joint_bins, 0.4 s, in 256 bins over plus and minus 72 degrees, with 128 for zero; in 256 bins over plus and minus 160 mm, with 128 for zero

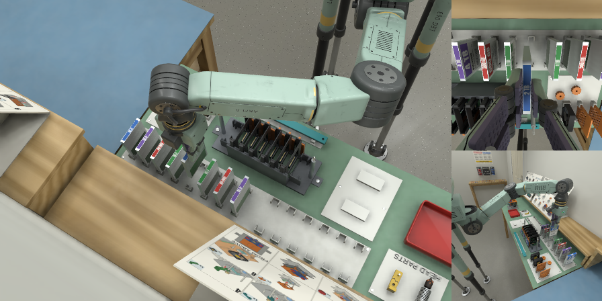R joints -14 115 83 79 66 101 120, 706 -270 184, 0 0 -100, -15 -99 0, 9. Torso joints 594. Base. Camera 1029 35 1146, -33 -22 -92, -39 92 -9

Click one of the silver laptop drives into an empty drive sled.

106 134 116 144 119 132 128 0 128 128 128 128
